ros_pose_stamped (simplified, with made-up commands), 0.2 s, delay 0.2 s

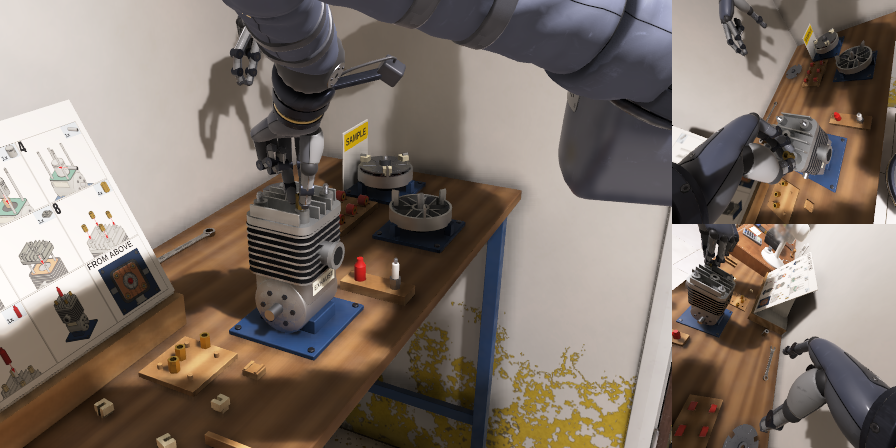R 601 -326 1092, 0 0 -100, 48 88 0, 96, tips 15 -12 123, 24 104 125, 7 106 125, -10 40 66, -21 39 59. L 444 13 1019, -1 1 -100, -56 83 1, 6, tips 16 -35 124, 24 -56 126, 6 -55 126, -10 -42 56, -22 -41 51. Base. Camera 175 841 1380, 24 -88 -42, -97 -25 -1
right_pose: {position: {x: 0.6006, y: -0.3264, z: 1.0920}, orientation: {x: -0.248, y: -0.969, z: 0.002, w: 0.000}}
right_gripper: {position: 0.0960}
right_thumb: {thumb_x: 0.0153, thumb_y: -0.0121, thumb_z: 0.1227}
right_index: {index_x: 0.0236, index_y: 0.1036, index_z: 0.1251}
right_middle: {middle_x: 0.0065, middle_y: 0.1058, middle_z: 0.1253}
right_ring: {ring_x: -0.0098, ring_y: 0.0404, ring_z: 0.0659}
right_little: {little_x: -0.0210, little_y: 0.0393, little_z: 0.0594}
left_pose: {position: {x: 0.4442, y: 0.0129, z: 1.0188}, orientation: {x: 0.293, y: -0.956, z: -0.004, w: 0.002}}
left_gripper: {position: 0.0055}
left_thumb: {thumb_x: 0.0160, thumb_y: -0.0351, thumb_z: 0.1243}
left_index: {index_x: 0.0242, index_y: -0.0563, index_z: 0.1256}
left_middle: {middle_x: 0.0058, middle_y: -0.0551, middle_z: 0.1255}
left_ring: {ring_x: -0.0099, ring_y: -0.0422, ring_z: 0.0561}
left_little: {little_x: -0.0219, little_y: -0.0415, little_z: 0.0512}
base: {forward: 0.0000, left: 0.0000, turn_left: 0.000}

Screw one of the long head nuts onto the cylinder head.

right_pose: {position: {x: 0.6002, y: -0.3265, z: 1.0921}, orientation: {x: -0.248, y: -0.969, z: 0.002, w: 0.000}}
right_thumb: {thumb_x: 0.0152, thumb_y: -0.0122, thumb_z: 0.1227}
right_index: {index_x: 0.0237, index_y: 0.1053, index_z: 0.1244}
right_middle: {middle_x: 0.0066, middle_y: 0.1060, middle_z: 0.1253}
right_ring: {ring_x: -0.0098, ring_y: 0.0405, ring_z: 0.0660}
right_little: {little_x: -0.0206, little_y: 0.0393, little_z: 0.0593}
left_pose: {position: {x: 0.4467, y: 0.0134, z: 1.0193}, orientation: {x: 0.117, y: -0.993, z: -0.004, w: 0.000}}
left_gripper: {position: 0.0000}
left_thumb: {thumb_x: 0.0156, thumb_y: -0.0472, thumb_z: 0.1206}
left_index: {index_x: 0.0226, index_y: -0.0496, index_z: 0.1233}
left_middle: {middle_x: 0.0056, middle_y: -0.0489, middle_z: 0.1225}
left_ring: {ring_x: -0.0100, ring_y: -0.0424, ring_z: 0.0558}
left_little: {little_x: -0.0212, little_y: -0.0407, little_z: 0.0519}
